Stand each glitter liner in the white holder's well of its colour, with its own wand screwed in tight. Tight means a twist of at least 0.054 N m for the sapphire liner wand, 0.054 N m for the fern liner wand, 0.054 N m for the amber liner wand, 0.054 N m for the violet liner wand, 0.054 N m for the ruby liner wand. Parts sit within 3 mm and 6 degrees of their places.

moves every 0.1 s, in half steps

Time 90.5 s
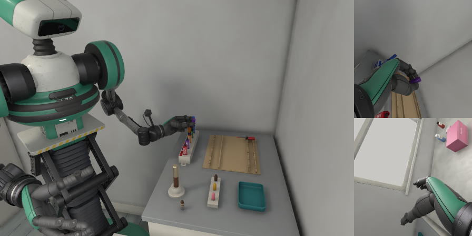C525 R455576332597482515520531407096t515488623i521606624m504606625r487607622l472604602e345617397 L512610480598492482482500402010t515467624i524442625m507441625r490457556l478458551e413604527

L461502511493510461500
L475506508495508468500
L485508505496506474500t503487496i498506498m499506497
L492510501497506482500
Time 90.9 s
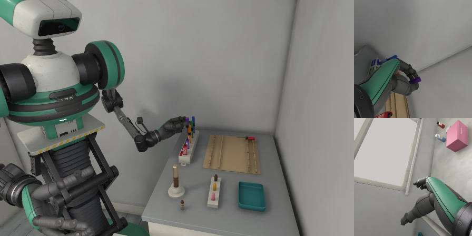C525 R455576332597482515520531407096t515488623i521606624m504606625r487607622l472604602e345616397 L507610482593471478477501403010t515467625i524442625m506442625r490457556l478458551e413601530

L496508501498504488500
hold
hold
hold
L502502502502500500500
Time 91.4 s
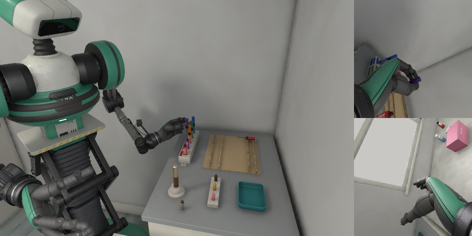C525 R455576332597482515520531407096t515488623i521606624m504606625r487607622l472604602e345616397 L507611482592467477476501403011t516467625i524442626m506442625r490457556l478458551e414602530

L502508502504500501500
L502514502
L500516500
L500512500
